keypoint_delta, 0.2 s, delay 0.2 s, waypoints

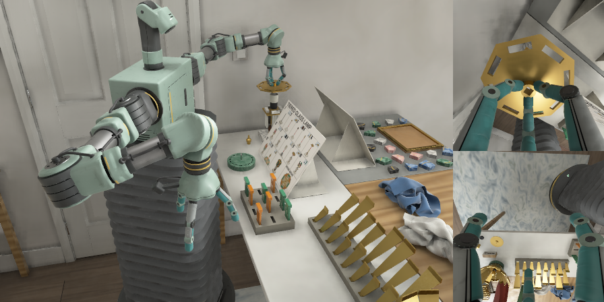R -74 596 728, 0 100 0, 28 0 96, 142, tips 0 -82 147, 71 41 147, -71 41 147. L 218 654 1863, 3 100 4, 97 -2 -24, 18, tips 0 18 146, 15 -9 146, -14 -8 145. Base. Camera 969, -1 49 87, 100 3 0

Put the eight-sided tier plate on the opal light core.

R500500501500499499500499499i500500500 L501508500499499500499499500t501471482i466524469m529518477 B500500500
